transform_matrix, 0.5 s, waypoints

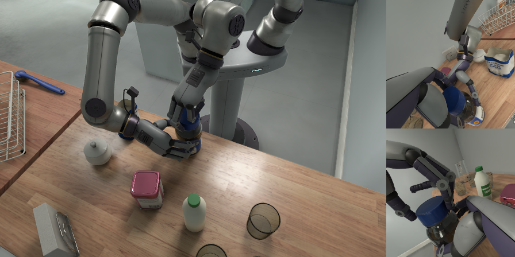R 511 -282 85, -35 77 -53, 92 38 -6, 67, tips 17 6 137, 26 92 138, 5 88 138, -15 84 134. L 505 -272 162, -1 1 -100, -67 75 1, 73, tips 17 -7 137, 27 -96 138, 6 -96 138, -11 -31 88. Camera 928 -320 654, -61 8 -79, 16 99 -2
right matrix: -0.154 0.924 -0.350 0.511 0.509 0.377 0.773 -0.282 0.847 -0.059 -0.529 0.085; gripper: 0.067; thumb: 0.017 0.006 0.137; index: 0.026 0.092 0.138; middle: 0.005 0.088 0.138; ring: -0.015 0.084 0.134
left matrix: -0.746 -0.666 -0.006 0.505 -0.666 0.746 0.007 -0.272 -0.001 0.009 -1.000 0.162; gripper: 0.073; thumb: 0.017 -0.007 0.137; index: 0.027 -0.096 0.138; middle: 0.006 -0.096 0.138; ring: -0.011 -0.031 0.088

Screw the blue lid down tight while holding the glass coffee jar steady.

right matrix: -0.153 0.924 -0.350 0.511 0.509 0.377 0.773 -0.283 0.847 -0.060 -0.528 0.086; gripper: 0.052; thumb: 0.022 0.050 0.129; index: 0.024 0.066 0.134; middle: 0.005 0.072 0.134; ring: -0.016 0.082 0.134
left matrix: -0.029 -1.000 -0.001 0.502 -1.000 0.029 0.001 -0.276 -0.001 0.001 -1.000 0.163; middle: 0.005 -0.096 0.138
